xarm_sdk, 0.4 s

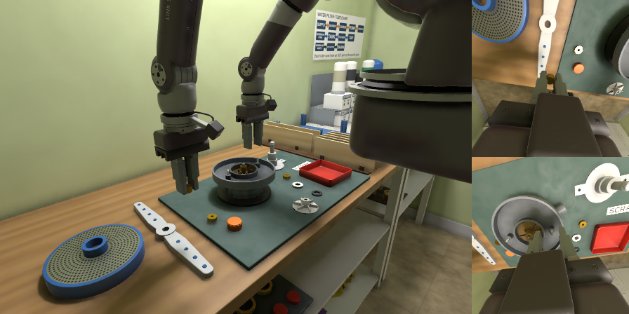R 530 -58 1016, 1 -1 -100, -1 -100 1, 35. L 420 253 1023, 0 0 -100, -1 -100 0, 17. Base. Camera -6 497 1266, 69 -62 -36, -68 -74 -3
right.set_servo_cartesian([529.6, -58.3, 1016.4, 179.6, -0.4, -0.5])
right.set_gripper_position(312)
left.set_servo_cartesian([420.2, 253.0, 1022.5, 179.7, -0.1, -0.5])
left.set_gripper_position(152)
base.move(0.0, 0.0, 0.0)

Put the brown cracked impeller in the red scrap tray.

right.set_servo_cartesian([508.4, 4.9, 994.4, 179.9, -0.2, -0.4])
left.set_servo_cartesian([409.8, 283.6, 1025.1, 180.3, 0.1, -0.5])
left.set_gripper_position(64)
base.move(0.1, 0.1, 0.0)
